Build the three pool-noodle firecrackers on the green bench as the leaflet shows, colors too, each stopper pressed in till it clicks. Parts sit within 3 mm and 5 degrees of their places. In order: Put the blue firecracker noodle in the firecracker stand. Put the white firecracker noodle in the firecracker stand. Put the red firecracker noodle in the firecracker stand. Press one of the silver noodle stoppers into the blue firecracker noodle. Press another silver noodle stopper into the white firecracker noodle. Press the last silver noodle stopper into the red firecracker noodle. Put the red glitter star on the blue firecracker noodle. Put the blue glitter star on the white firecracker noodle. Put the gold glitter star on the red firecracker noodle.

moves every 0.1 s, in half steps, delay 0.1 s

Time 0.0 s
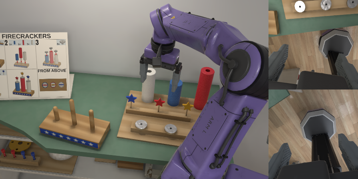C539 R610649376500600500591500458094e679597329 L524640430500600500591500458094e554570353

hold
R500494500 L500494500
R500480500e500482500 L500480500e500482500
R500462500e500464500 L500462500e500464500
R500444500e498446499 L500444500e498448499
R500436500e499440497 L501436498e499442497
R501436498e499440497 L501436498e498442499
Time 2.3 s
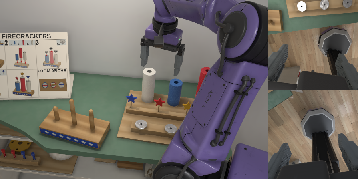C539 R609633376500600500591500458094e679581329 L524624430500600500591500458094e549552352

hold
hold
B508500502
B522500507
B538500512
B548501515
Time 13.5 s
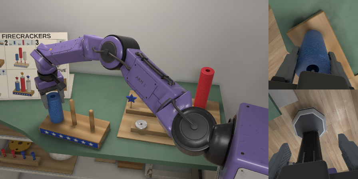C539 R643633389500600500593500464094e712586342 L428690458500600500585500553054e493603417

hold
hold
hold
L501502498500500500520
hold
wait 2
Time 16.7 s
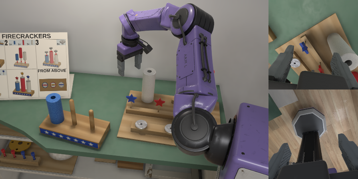C539 R643633389500600500593500464094e712586342 L503672493500600500578500562074e542586426

L592508540
L567508528501498498500
L539506517
hold
hold
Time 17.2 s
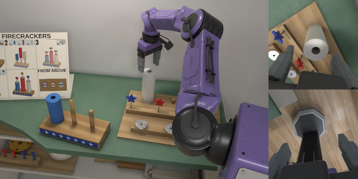C539 R643633389500600500593500464094e712586342 L521673501500600500577500564074e549590427

L502500501
hold
hold
L500520500
L500542500
L500568500
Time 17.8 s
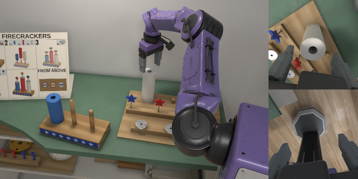C539 R643633389500600500593500464094e712586342 L522675502500600500577500564074e549590427

L500580500e505544516
L500574500
L500558500
L500534500
hold
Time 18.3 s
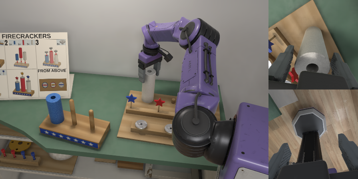C539 R643633389500600500593500464094e712586342 L522688502500600500577500564074e549598430

hold
L500502500500500500469
hold
L500500500
hold
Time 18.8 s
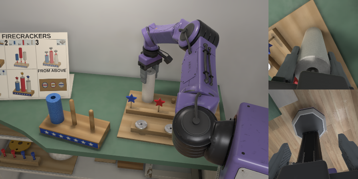C539 R643633389500600500593500464094e712586342 L522690502500600500577500564052e549599431

hold
hold
L500478500
L500454500
L497420498
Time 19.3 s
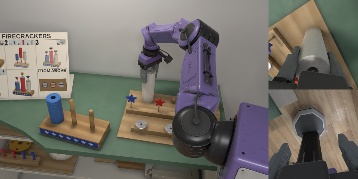C539 R643633389500600500593500464094e712586342 L522688502500600500577500564051e549599431

L490398490500502500500
L473384475
L453382457500506500500e497422461
L433394439
L420408423500506500500
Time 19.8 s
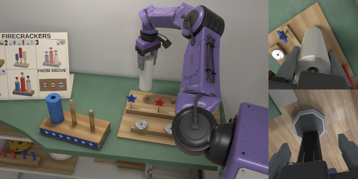C539 R643633389500600500593500464094e712586342 L517668498500600501578499562053e548586426

L409428410497506501500
L402444401497506501500
L397458398497506501500e473444458
L393466396498506499500e470452460
L391474395500506500500
